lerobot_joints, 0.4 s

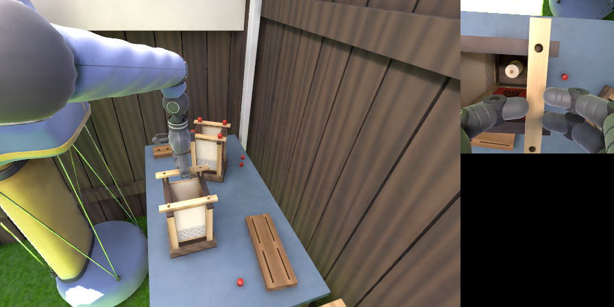R joints 115 54 -121 132 -73 3 70, 563 -295 1072, 0 0 -100, -9 100 0, 14, tips 0 -21 159, 15 16 160, -15 16 160. Torso joints 820. Base. Camera 574 -945 1626, 19 78 -60, 98 -21 5
{"j1.pos": 114.7, "j2.pos": 53.7, "j3.pos": -121.0, "j4.pos": 132.1, "j5.pos": -72.8, "j6.pos": 3.4, "j7.pos": 69.8, "grip.pos": 9, "thumb_x.pos": 0.0, "thumb_y.pos": -21.0, "thumb_z.pos": 159.3, "index_x.pos": 15.2, "index_y.pos": 15.7, "index_z.pos": 160.3, "middle_x.pos": -15.2, "middle_y.pos": 15.8, "middle_z.pos": 159.9, "t1.pos": 820.5, "forward.pos": 0.0, "left.pos": 0.0, "turn_left.pos": 0.0}

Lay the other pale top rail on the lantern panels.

{"j1.pos": 114.0, "j2.pos": 53.7, "j3.pos": -121.1, "j4.pos": 132.0, "j5.pos": -72.5, "j6.pos": 2.7, "j7.pos": 69.7, "grip.pos": 0, "thumb_x.pos": 0.0, "thumb_y.pos": -14.4, "thumb_z.pos": 155.4, "index_x.pos": 15.2, "index_y.pos": 10.0, "index_z.pos": 158.3, "middle_x.pos": -15.2, "middle_y.pos": 9.9, "middle_z.pos": 156.4, "t1.pos": 820.5, "forward.pos": 0.0, "left.pos": 0.0, "turn_left.pos": 0.0}
